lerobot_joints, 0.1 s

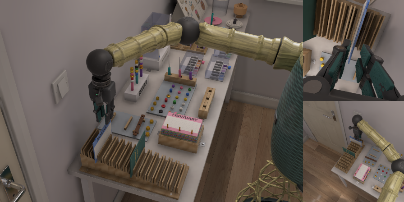R joints 94 10 97 76 -88 -98 -18, 810 146 213, 0 1 -100, 100 -9 -1, 22. Torso joints 563. Base. Camera 425 1061 1091, 17 -75 -64, -97 -23 1
{"j1.pos": 93.9, "j2.pos": 9.8, "j3.pos": 97.4, "j4.pos": 75.8, "j5.pos": -87.9, "j6.pos": -98.5, "j7.pos": -18.4, "grip.pos": 20, "t1.pos": 563.4, "forward.pos": 0.0, "left.pos": 0.0, "turn_left.pos": 0.0}

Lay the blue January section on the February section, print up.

{"j1.pos": 93.4, "j2.pos": 10.0, "j3.pos": 96.8, "j4.pos": 76.2, "j5.pos": -88.1, "j6.pos": -97.7, "j7.pos": -18.0, "grip.pos": 16, "t1.pos": 563.4, "forward.pos": -0.1, "left.pos": 0.0, "turn_left.pos": 0.0}
